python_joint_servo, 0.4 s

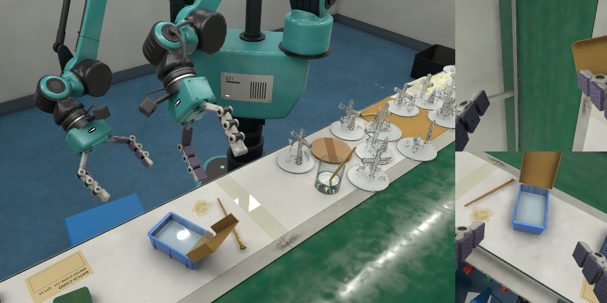R joints 21 59 149 52 87 -88, 650 -198 131, 33 72 -61, 91 -41 0, 116. L joints -28 47 129 -51 73 3, 727 19 267, 61 52 -60, -26 -59 -77, 116. Torso joints 191. Camera 1197 103 679, -78 -12 -62, -16 99 1
right.servo_j([0.362, 1.024, 2.601, 0.908, 1.518, -1.533])
right.gripper.move(0.116)
left.servo_j([-0.494, 0.817, 2.253, -0.893, 1.276, 0.058])
left.gripper.move(0.116)
torso.move(0.191)

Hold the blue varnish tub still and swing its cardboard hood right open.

finish()
